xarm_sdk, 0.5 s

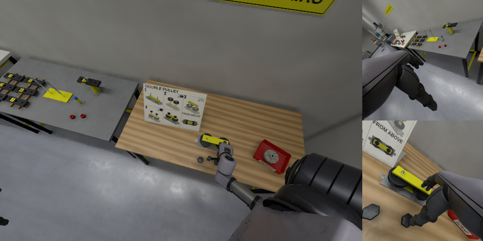R 210 -367 977, 0 0 -100, 45 -90 0, 87, tips 15 -3 124, 25 99 125, 5 98 125, -11 40 66, -27 38 59. L 592 425 1312, 0 0 -100, -100 0 0, 96, tips 15 12 123, 26 -105 124, 5 -106 125, -16 -106 122, -40 -102 103. Base. Camera 205 -43 1883, 32 -30 -90, -69 -73 0
right.set_servo_cartesian([209.5, -367.2, 977.2, 179.9, -0.1, 26.5])
right.set_gripper_position(769)
right.move_thumb(14.9, -3.2, 124.3)
right.move_index(25.3, 99.0, 125.3)
right.move_middle(5.0, 98.3, 125.3)
right.move_ring(-11.3, 40.3, 65.7)
right.move_little(-27.1, 37.8, 59.3)
left.set_servo_cartesian([592.0, 424.9, 1312.2, 180.0, 0.0, -89.9])
left.set_gripper_position(850)
left.move_thumb(15.0, 12.0, 123.1)
left.move_index(25.9, -105.4, 124.4)
left.move_middle(5.0, -106.2, 125.3)
left.move_ring(-16.1, -106.3, 121.7)
left.move_little(-39.7, -102.0, 103.2)
base.move(0.0, 0.0, 0.0)

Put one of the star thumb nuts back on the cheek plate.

right.set_servo_cartesian([178.2, -342.5, 919.8, 179.7, 0.0, 22.4])
right.set_gripper_position(760)
right.move_thumb(15.4, -2.6, 124.2)
right.move_index(25.3, 97.0, 125.3)
right.move_middle(5.0, 97.0, 125.3)
right.move_ring(-11.6, 40.7, 65.2)
right.move_little(-27.1, 37.7, 59.5)
base.move(0.1, -0.1, 0.0)
